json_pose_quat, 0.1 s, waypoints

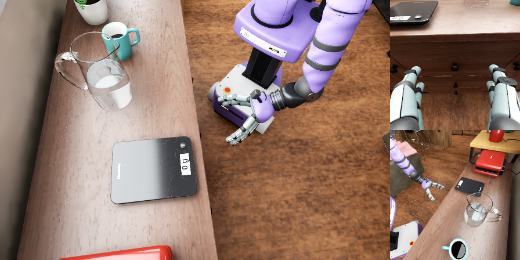R 514 121 746, 58 -58 -57, -70 -71 0, 126, tips 19 -74 147, 18 74 147, -18 74 147, -18 -74 147. Camera 887 243 1401, -38 -25 -89, -62 79 4
{"arm": {"position": [0.514, 0.121, 0.746], "rotation": [0.176, 0.820, -0.338, 0.428], "gripper": 0.126, "thumb": [0.019, -0.074, 0.147], "index": [0.018, 0.074, 0.147], "middle": [-0.018, 0.074, 0.147], "ring": [-0.018, -0.074, 0.147]}}

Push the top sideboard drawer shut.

{"done": true}
